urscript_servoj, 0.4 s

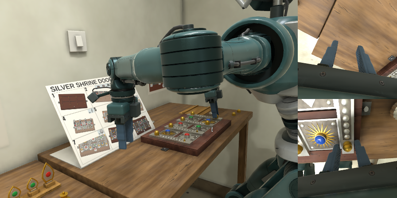R joints 88 48 -107 131 -93 80 -108, 283 -162 53, -17 -3 -99, 18 -98 0, 31. L joints 84 92 -89 121 -92 86 -131, 330 410 113, 0 0 -100, 34 -94 0, 40. Torso joints 347. Base. Camera -88 835 359, 60 -77 -21, -80 -60 -5
servoj([1.5401, 0.8294, -1.8672, 2.2833, -1.6304, 1.3906, -1.8786]) # right
rq_move(184) # right
servoj([1.4690, 1.6050, -1.5451, 2.1140, -1.6057, 1.5030, -2.2799]) # left
rq_move(161) # left
set_torso([0.347])
set_base([0.000, 0.000, 0.0000])

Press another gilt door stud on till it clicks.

servoj([1.5903, 0.9451, -1.8380, 2.3412, -1.5818, 1.4330, -1.9335]) # right
rq_move(174) # right
servoj([1.4696, 1.6049, -1.5442, 2.1159, -1.6058, 1.5046, -2.2781]) # left
set_base([0.000, 0.000, 0.0001])
